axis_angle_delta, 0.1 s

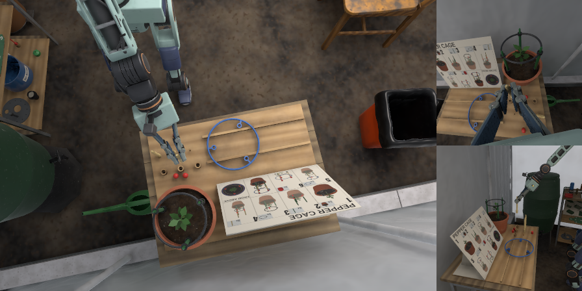R 578 215 298, 59 24 -77, 39 -92 0, 11. Base. Camera 688 327 1097, -17 0 -99, 3 100 0

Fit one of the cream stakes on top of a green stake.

position: 3.4 -0.2 3.9; rotation: -0.01 -0.32 -0.95 1.6; gripper: 0.1
